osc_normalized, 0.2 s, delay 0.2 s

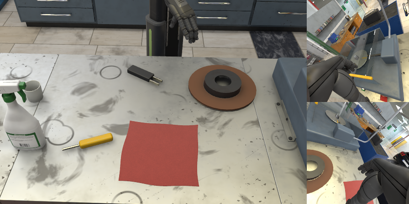R 379 -424 294, 0 0 -100, 100 0 0, 81, tips 13 -10 103, 18 89 104, 3 90 105, -11 90 102, -24 88 86. L 568 -30 398, 0 0 -100, -100 0 0, 81, tips 13 10 103, 18 -89 104, 3 -90 105, -11 -90 102, -24 -88 86. Camera 939 -1079 827, -52 49 -70, 68 73 0

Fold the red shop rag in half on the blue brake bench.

[0.097, -0.242, -0.019, 0.018, -0.065, -0.143, -1.00, 0.000, 0.000, 0.000, 0.000, 0.000, 0.000, 0.000, 0.000, 0.000, 0.000, 0.000, 0.000, 0.000, 0.000, 0.000, 0.000, 0.003, 0.001, 0.000, 0.000, 0.000, -1.00, 0.000, 0.000, 0.000, 0.000, 0.000, 0.000, 0.000, 0.000, 0.000, 0.000, 0.000, 0.000, 0.000, 0.000, 0.000]
